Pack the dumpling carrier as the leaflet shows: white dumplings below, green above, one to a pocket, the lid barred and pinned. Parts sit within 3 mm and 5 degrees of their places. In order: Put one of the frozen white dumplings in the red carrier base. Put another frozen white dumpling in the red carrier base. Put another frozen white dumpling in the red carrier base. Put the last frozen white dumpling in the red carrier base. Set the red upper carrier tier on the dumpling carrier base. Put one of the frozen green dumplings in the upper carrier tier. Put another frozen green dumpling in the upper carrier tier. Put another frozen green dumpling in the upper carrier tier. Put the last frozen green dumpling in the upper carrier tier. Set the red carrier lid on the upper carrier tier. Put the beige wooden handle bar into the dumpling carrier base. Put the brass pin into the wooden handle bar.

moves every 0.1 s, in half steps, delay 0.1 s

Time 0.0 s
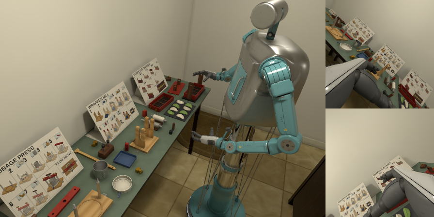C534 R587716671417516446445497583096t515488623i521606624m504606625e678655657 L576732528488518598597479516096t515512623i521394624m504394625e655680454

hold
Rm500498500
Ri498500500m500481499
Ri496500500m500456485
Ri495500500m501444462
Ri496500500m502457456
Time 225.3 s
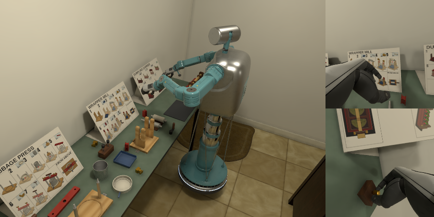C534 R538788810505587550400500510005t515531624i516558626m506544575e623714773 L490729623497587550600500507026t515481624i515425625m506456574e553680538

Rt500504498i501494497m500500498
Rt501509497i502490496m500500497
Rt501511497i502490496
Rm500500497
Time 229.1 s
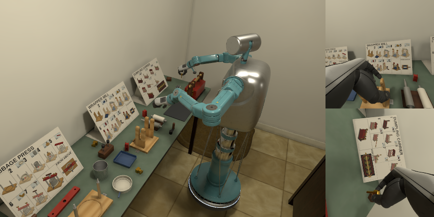C534 R566753752505587550401500510004t516532624i516557625m507545563e659699736 L514729578497587550600500506026t515481624i515425625m506456574e577680492

B468523500
B477516500
B487509500
hold
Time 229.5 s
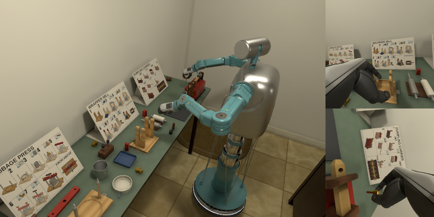C534 R572753740505586550401499510004t516532624i516557625m507545563e664699725 L521729566497587550600500506026t515481624i515425625m506456574e583679481

hold
hold
hold
hold
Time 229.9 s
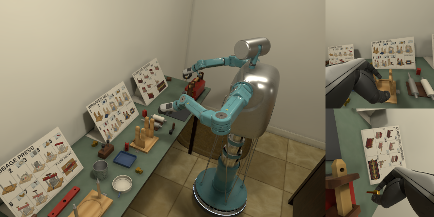C534 R572754741505587550401500510004t516532624i516557625m507545563e665699724 L520729566497587550600500506026t515481624i515425625m506456574e583680481

hold
hold
R495492488500502500500
R487484471500506500500
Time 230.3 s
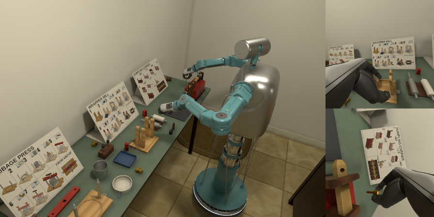C534 R572753740505587550401500510004t516532624i516557625m507545563e665699724 L520729566497587550600500506026t515481624i515425625m506456574e583680480

R479476452500516500500
R476474436500528500500
R487474424500536500500
R502478420500540500500
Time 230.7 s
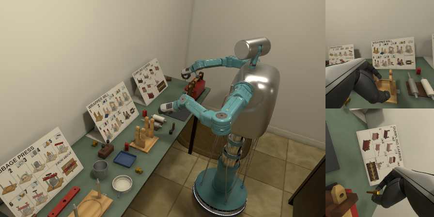C534 R568748727514587548404499528004t516532624i516557625m507545563e654701721 L520729566497587550600500506026t515481624i515425625m506456574e583680480

R526484430501536498500
R547492447501528498500e486506493
R549500469501516498500
R539502484
